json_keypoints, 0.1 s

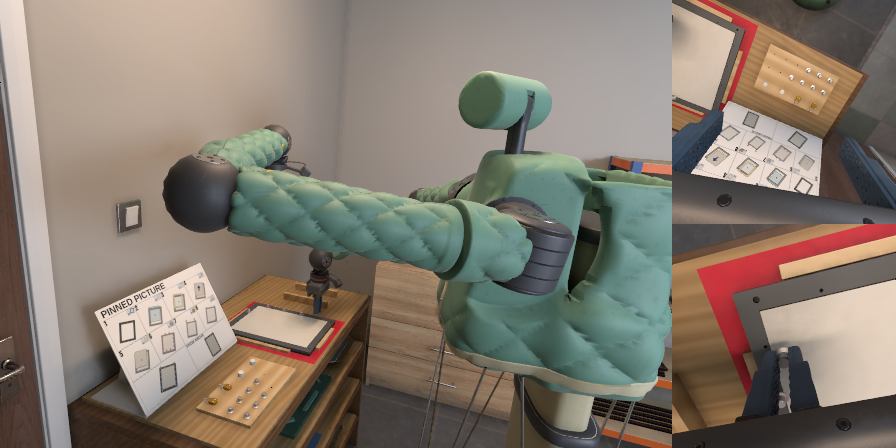R 558 -475 74, 1 0 -100, 20 98 0, 10. L 633 -97 511, 0 0 -100, 0 100 0, 110. Base. Camera 317 983 794, 13 -96 -25, -99 -15 6
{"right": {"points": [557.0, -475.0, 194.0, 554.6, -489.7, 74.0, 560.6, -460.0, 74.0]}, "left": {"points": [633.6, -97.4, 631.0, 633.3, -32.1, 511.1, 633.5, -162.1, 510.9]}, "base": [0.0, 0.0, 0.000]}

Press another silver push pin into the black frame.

{"right": {"points": [554.4, -492.4, 194.2, 552.9, -502.6, 74.2, 557.0, -482.7, 74.2]}, "left": {"points": [633.8, -97.6, 630.7, 633.4, -32.4, 510.8, 633.5, -162.4, 510.5]}}
